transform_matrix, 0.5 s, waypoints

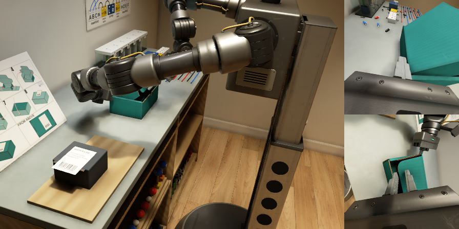R 462 19 139, 57 32 -76, 79 3 61, 20. L 619 34 70, -10 -89 -44, -99 11 0, 0. Base. Camera 49 1160 663, 22 -85 -47, -95 -29 8
right matrix: -0.216 0.795 0.567 0.462 0.946 0.026 0.324 0.019 0.242 0.607 -0.757 0.139; gripper: 0.020
left matrix: -0.053 -0.994 -0.099 0.619 -0.434 0.113 -0.894 0.034 0.899 -0.004 -0.437 0.070; gripper: 0.000
base: 0.000 0.000 0.000

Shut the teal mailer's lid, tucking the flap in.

right matrix: -0.234 0.747 0.623 0.447 0.946 0.027 0.323 0.018 0.225 0.665 -0.713 0.090
left matrix: -0.050 -0.994 -0.101 0.619 -0.435 0.113 -0.893 0.034 0.899 -0.001 -0.438 0.069
